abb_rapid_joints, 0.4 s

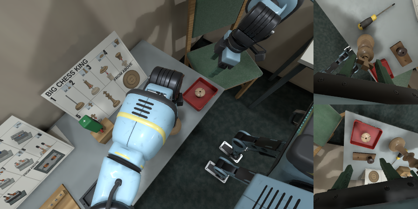R joints 113 35 -85 128 -103 85 -114, 413 -75 252, 30 16 -94, -46 89 1, 72. L joints -51 141 71 114 100 -78 -64, 435 164 223, 0 0 -100, 70 -71 0, 51. Torso joints 454. Base. Camera 297 295 762, 33 -21 -92, -75 -65 -12
T_ROB_R: MoveAbsJ [112.8,34.7,-84.9,127.7,-103.0,85.2,-114.1], vmax, fine, tool0;
T_ROB_R: g_MoveTo 72.2;
T_ROB_L: MoveAbsJ [-50.7,140.8,71.2,114.3,100.4,-78.4,-63.8], vmax, fine, tool0;
T_ROB_L: g_MoveTo 50.8;
Set_torso [453.6];
Set_base [0.0,0.0,0.0];

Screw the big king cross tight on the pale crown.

T_ROB_R: MoveAbsJ [113.0,34.7,-84.7,127.7,-102.9,85.4,-114.1], vmax, fine, tool0;
T_ROB_L: MoveAbsJ [-49.0,141.2,69.6,114.4,101.1,-77.4,-15.2], vmax, fine, tool0;
Set_torso [452.7];
Set_base [0.0,-0.1,0.0];
